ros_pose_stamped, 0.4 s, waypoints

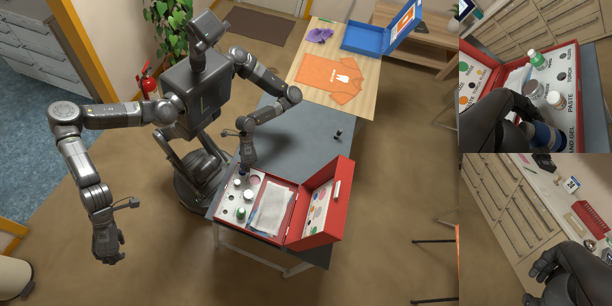R 273 -655 1062, 1 0 -100, 74 -67 0, 24, tips 15 27 124, 21 67 125, 4 66 125, -12 67 122, -28 69 109. L 321 -47 860, 0 -1 -100, -79 62 0, 30, tips 14 -22 124, 23 -66 125, 6 -67 126, -10 -43 56, -22 -42 51. Base. Camera 632 -566 1949, -32 41 -85, 76 65 3
right_pose: {position: {x: 0.2731, y: -0.6553, z: 1.0617}, orientation: {x: -0.914, y: -0.405, z: -0.004, w: 0.001}}
right_gripper: {position: 0.0241}
right_thumb: {thumb_x: 0.0154, thumb_y: 0.0273, thumb_z: 0.1238}
right_index: {index_x: 0.0209, index_y: 0.0665, index_z: 0.1252}
right_middle: {middle_x: 0.0037, middle_y: 0.0663, middle_z: 0.1250}
right_ring: {ring_x: -0.0122, ring_y: 0.0672, ring_z: 0.1218}
right_little: {little_x: -0.0281, little_y: 0.0693, little_z: 0.1094}
left_pose: {position: {x: 0.3208, y: -0.0466, z: 0.8601}, orientation: {x: 0.438, y: -0.899, z: 0.002, w: 0.001}}
left_gripper: {position: 0.0299}
left_thumb: {thumb_x: 0.0142, thumb_y: -0.0216, thumb_z: 0.1243}
left_index: {index_x: 0.0232, index_y: -0.0659, index_z: 0.1251}
left_middle: {middle_x: 0.0056, middle_y: -0.0670, middle_z: 0.1255}
left_ring: {ring_x: -0.0100, ring_y: -0.0429, ring_z: 0.0557}
left_little: {little_x: -0.0217, little_y: -0.0419, little_z: 0.0505}
base: {forward: 0.0000, left: 0.0000, turn_left: 0.000}

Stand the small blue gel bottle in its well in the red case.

right_pose: {position: {x: 0.2731, y: -0.6548, z: 1.0620}, orientation: {x: -0.913, y: -0.408, z: -0.005, w: 0.000}}
right_gripper: {position: 0.0236}
right_thumb: {thumb_x: 0.0155, thumb_y: 0.0272, thumb_z: 0.1239}
right_index: {index_x: 0.0209, index_y: 0.0671, index_z: 0.1250}
right_middle: {middle_x: 0.0037, middle_y: 0.0666, middle_z: 0.1251}
right_ring: {ring_x: -0.0129, ring_y: 0.0667, ring_z: 0.1218}
right_little: {little_x: -0.0271, little_y: 0.0694, little_z: 0.1098}
left_pose: {position: {x: 0.3208, y: -0.0466, z: 0.8351}, orientation: {x: 0.444, y: -0.896, z: 0.000, w: 0.001}}
left_gripper: {position: 0.0150}
left_thumb: {thumb_x: 0.0151, thumb_y: -0.0386, thumb_z: 0.1203}
left_index: {index_x: 0.0221, index_y: -0.0573, index_z: 0.1225}
left_middle: {middle_x: 0.0055, middle_y: -0.0582, middle_z: 0.1226}
left_ring: {ring_x: -0.0101, ring_y: -0.0432, ring_z: 0.0556}
left_little: {little_x: -0.0210, little_y: -0.0411, little_z: 0.0511}
base: {forward: -0.0002, left: -0.0005, turn_left: 0.000}
